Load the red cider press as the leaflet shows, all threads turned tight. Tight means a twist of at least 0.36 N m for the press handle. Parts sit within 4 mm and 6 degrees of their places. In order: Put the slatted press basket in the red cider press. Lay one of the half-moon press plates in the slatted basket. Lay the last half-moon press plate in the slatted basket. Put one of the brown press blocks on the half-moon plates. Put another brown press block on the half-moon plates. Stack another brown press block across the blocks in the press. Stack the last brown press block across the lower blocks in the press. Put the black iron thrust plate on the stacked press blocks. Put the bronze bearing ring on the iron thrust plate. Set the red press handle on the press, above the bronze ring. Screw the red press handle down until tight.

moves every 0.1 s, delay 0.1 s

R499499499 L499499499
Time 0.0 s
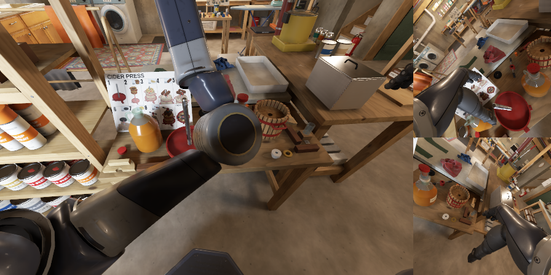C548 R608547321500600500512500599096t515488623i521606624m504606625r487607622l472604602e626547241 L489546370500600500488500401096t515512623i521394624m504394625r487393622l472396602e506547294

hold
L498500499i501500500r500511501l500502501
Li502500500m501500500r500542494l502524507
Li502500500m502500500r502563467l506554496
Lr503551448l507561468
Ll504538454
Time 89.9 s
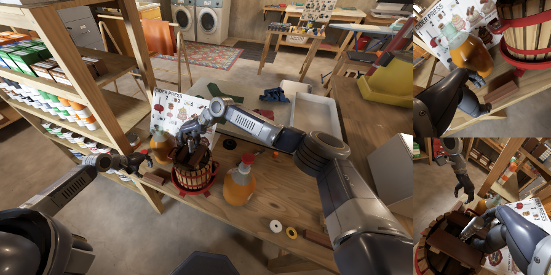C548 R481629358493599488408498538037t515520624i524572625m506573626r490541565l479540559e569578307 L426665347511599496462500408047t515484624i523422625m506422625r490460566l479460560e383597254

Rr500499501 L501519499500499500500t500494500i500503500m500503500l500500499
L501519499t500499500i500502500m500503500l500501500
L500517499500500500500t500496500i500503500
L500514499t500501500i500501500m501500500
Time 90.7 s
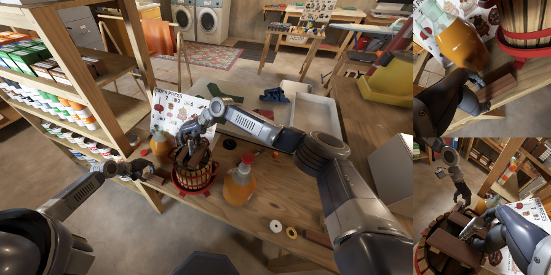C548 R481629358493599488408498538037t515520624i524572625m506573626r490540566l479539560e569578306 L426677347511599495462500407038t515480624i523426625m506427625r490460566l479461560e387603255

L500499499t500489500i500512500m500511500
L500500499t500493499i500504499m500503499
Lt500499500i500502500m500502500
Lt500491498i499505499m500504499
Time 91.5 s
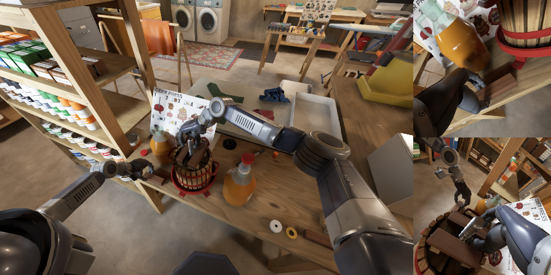C548 R481629358493599488408498538037t515520624i524572625m506573626r490540566l479539560e569578306 L425677347511599495462500407024t515473624i523434626m506434625r490460563l479461557e387603255

Lr500500497
Lr500500497l500500498
Lt503470489i498516495r500500497l501499498
hold
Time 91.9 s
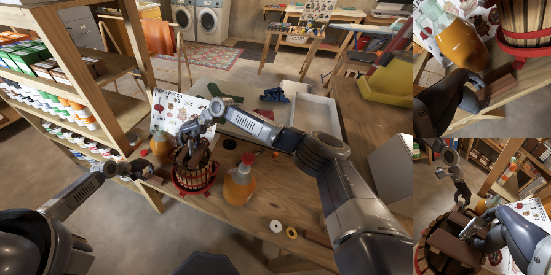C548 R481629358493599488408498538037t515520624i524572625m506573626r490540566l479539560e569578306 L425677347511599495462500407024t515473624i524434625m506434625r490460559l479460554e387603255

Lt503472489r500499498l500499498
Lt503473490i498515495m500514495r500499498l500500498
R501497499 L501497499m500513495l500499498
R501485500 L501486499t503474491i498514496r499499499
R501475500 L501476499l500499499e492488500
R501481499e499498500 L501481499r499499499
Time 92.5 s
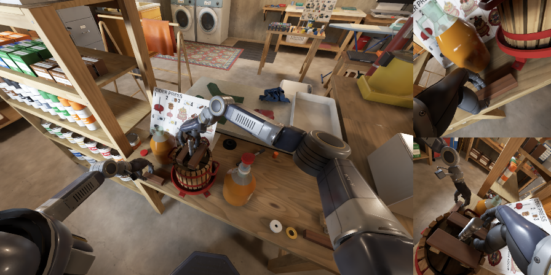C548 R481625358493599488408498538037t515520624i524572625m506573626r490540566l479539560e569575307 L426673347511599495462500407024t515473624i524434626m507434625r490459557l479459551e386601254

R501493499e495512498 L501492499
R501499499e493520496
Re491521496 Lt503475492r500498499
Re491520495 L500499499
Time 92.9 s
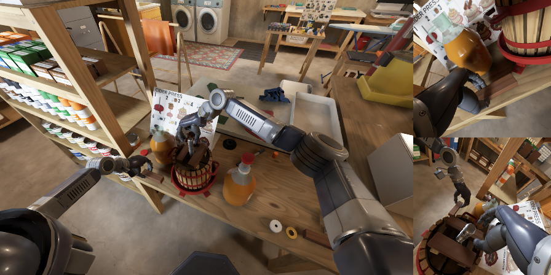C548 R481621359493599488408498538037t515520624i524572625m506573626r490540566l479539560e567580306 L425670348511599495462500407024t515473624i524434626m507434625r490458556l478458551e385600255

R501497499501501500500t500497500i500504500m500503500e491517496 L500496499m499512496
R501479498501504500500e496502500 L501480499t502475492i498513496
R504458497500508500500e503485505 L502460498
R516450491500512500500e518481503 L504448496
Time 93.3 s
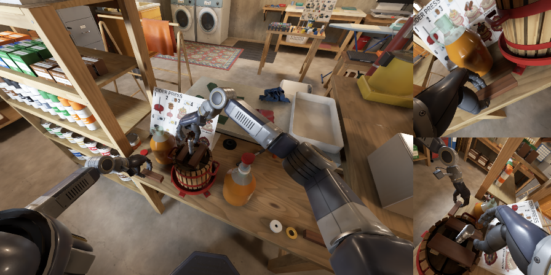C548 R481618358492599488409498541042t514518624i524575625m506575626r490540566l479539560e565586305 L426667347511599495462500407024t515473624i524434626m506434625r490457556l478458551e384598254

R529455481500514499500 L510445494500501500500
R542466472500514499500 L520446490
R549477468499514500500 L529450486e492478505
R552482466499513500500 L533453484500501500500e493478508
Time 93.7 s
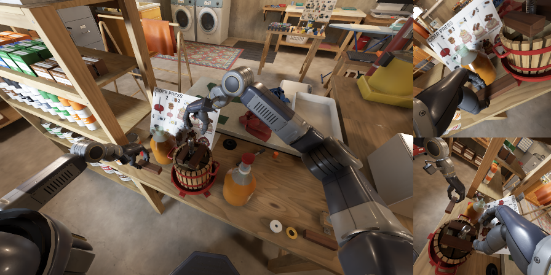C548 R495598350491599491420498560044t514518624i524576625m506576626r490540566l479539560e583581301 L431641345511599496462500408024t515473624i523434626m506434625r490457556l478458551e378586254

R552483466499513499500 L534454484e495479512
R552484466499513499500 L535455484e496480516
R551483466499513499500 L536458485499501499500e498480522
R552483466499512500500 L539468492e502483532
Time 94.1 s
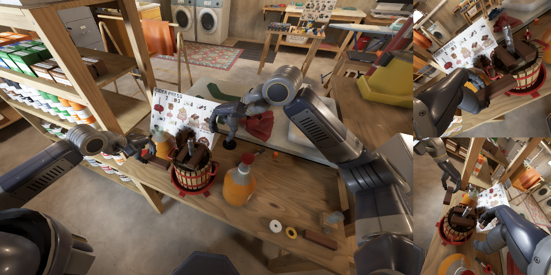C548 R514592338489599492432498574044t514517624i524576625m506576626r490540566l479539560e597582292 L444623339511599496461500408024t515473624i523434626m506434625r490457556l478458551e376579258

R552484466498512500500 L540480500e507488540
R553488466498513499500 L541493507e512495544
R553494465499514499500 L539501511e517500544
R551507466499514499500 L532504511e516500536
